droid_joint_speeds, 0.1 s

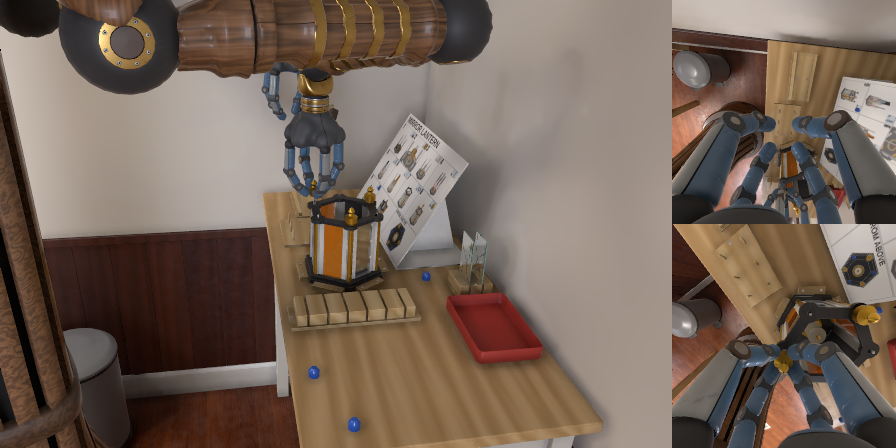R joints 15 91 -106 104 87 -75 -167, 571 79 199, 0 0 -100, -22 -97 0, 20, tips 0 -21 179, 20 0 179, 0 19 179, -20 0 178. L joints 59 94 -95 103 92 -84 -112, 677 347 301, 0 -1 -100, 92 40 0, 39, tips 0 29 179, 29 0 179, 0 -29 179, -29 0 178. Torso joints 403. Camera -122 -893 694, 55 71 -44, 80 -60 3

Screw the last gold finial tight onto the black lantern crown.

[0.00, 0.00, 0.00, 0.00, 0.00, 0.00, 0.00, 0.98, 0.000, 0.000, 0.000, 0.000, 0.000, 0.000, 0.000, 0.000, 0.000, 0.000, 0.000, 0.000, 0.00, 0.00, 0.00, 0.00, 0.00, 0.00, 0.00, 0.80, 0.000, 0.000, 0.000, 0.000, 0.000, 0.000, 0.000, 0.000, 0.000, 0.000, 0.000, 0.000, 0.000]
